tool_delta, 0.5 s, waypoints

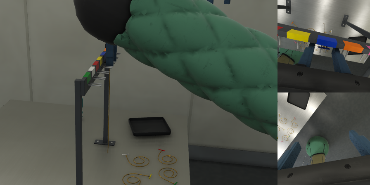R 293 143 1267, 0 100 0, 67 0 74, 110. L -64 292 976, 0 100 0, 11 0 99, 39. Camera 647, 2 37 93, 100 -5 0

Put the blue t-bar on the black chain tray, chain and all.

R500499500500500500500 L500500500500500499494
